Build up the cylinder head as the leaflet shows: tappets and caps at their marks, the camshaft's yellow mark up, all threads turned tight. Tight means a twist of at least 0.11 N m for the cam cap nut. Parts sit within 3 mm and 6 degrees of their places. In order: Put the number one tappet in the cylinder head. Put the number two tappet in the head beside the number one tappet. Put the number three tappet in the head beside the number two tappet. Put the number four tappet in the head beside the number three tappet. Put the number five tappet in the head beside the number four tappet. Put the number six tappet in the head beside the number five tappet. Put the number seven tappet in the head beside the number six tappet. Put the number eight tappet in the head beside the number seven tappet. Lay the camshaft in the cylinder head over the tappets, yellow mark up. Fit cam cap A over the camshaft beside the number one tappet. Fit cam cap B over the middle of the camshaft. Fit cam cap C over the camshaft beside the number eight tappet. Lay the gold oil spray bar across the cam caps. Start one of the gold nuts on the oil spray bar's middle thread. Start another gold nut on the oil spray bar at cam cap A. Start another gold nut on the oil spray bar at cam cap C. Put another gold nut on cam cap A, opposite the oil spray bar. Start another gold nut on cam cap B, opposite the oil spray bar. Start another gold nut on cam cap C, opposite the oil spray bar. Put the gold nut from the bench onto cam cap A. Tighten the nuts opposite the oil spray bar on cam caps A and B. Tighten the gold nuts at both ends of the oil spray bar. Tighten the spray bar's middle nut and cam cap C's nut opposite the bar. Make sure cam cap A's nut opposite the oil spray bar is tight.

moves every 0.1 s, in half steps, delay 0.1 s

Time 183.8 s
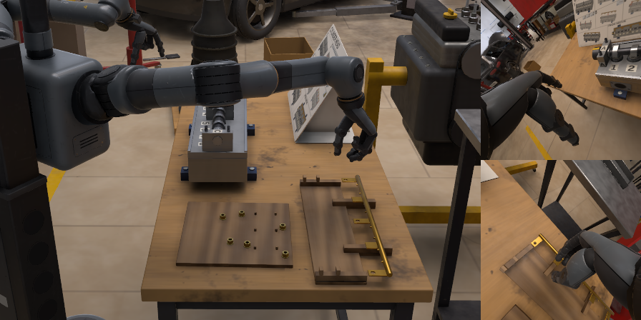C527 R571683612460591495590540514018t517530623i525564624m506565624r487540566e492616565 L428658745501600500442501419070t517513622i529395624m506457574r487460566e321618732

R545554403498518511500m500503501
R538546417498514509500t499492502
R533536432499510506500
R524526448498508502500
R517520462498506500500
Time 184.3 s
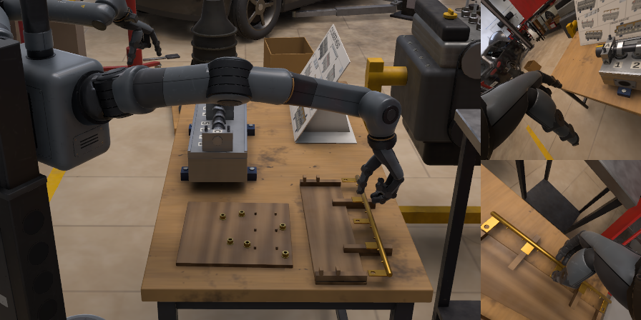C527 R581696589451587500587549501024t517527624i525567624m506567625r487540567e498619575 L427658746501600500442501419070t517513622i529395624m506457574r487460566e320618732

R509510482
R503502495500500500500
hold
hold
R502516500500504500500
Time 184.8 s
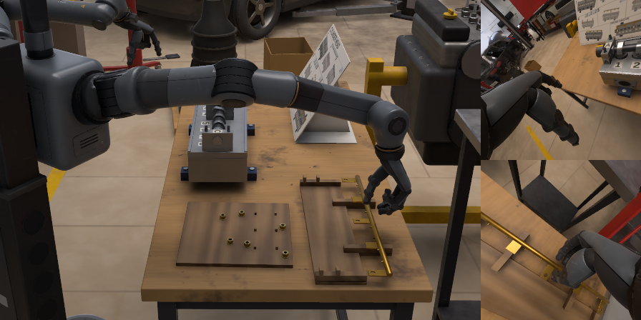C527 R583698586451587501587549500024t517526624i525567624m506567625r487540567e499620577 L427658746501600500442500419070t517513622i529395624m506457574r487460566e320618732

R504532499500508500500
R502540500
R500538500
R500532500
R500526500
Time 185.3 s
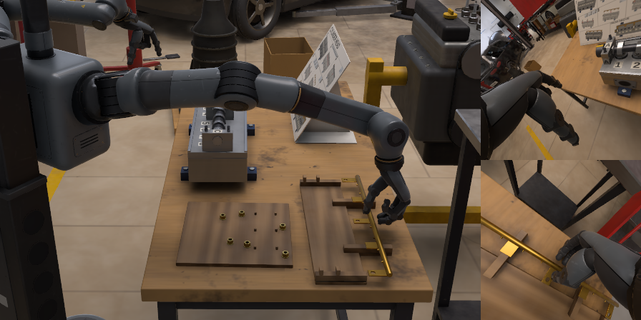C527 R583706586451587502587549497024t517526624i525567624m506567625r487540567e501624580 L427658746501600500442500419070t517513622i529395624m506457574r487460566e320618732

R500514498
hold
hold
hold
Rt500506500i500496500m500495500
hold
